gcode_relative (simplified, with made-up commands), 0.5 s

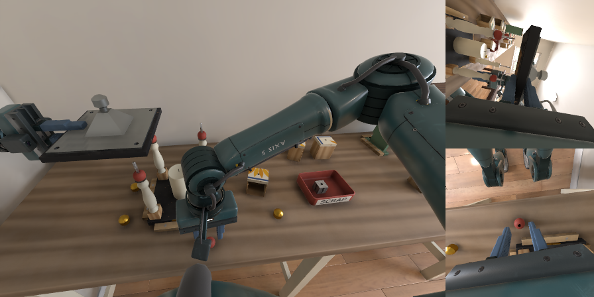R 309 -3 47, -1 0 -100, -11 99 0, 37. L 463 246 249, -1 -100 -1, 0 -1 100, 16. Base. Head -7 39. Camera 114 -10 456, 77 -9 -63, -12 -99 0

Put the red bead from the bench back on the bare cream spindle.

T1 G91 G1 X-0.4 Y0.2 Z-27.2
T2 G91 G1 X0.0 Y0.0 Z0.0 A0.0 B0.0 C0.0 S11.6
